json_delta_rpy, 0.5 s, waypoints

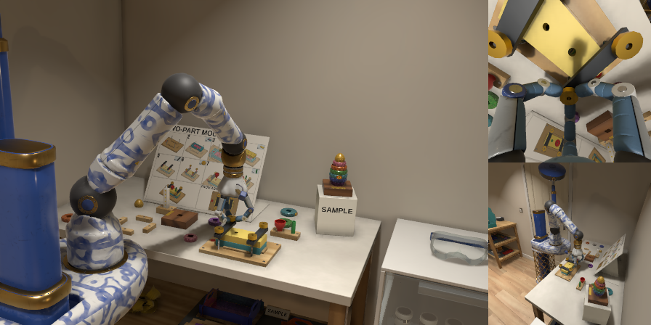R 443 -208 66, 0 0 -100, -22 97 0, 22, tips 0 -20 131, 16 8 131, -16 10 131. Base. Camera -926 -797 708, 89 36 -29, 39 -92 4

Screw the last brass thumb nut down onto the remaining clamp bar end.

{"arm": {"position": {"x": 0.1, "y": -0.1, "z": 0.4}, "rotation": {"roll": -0.1, "pitch": 0.3, "yaw": -64.6}, "grip": 0.04, "thumb": {"thumb_x": 0.0, "thumb_y": 6.5, "thumb_z": -3.5}, "index": {"index_x": -9.6, "index_y": -3.5, "index_z": -5.6}, "middle": {"middle_x": 7.4, "middle_y": -5.5, "middle_z": -5.0}}, "base": {"forward": 0.0, "left": 0.1, "turn_left": 0.0}}
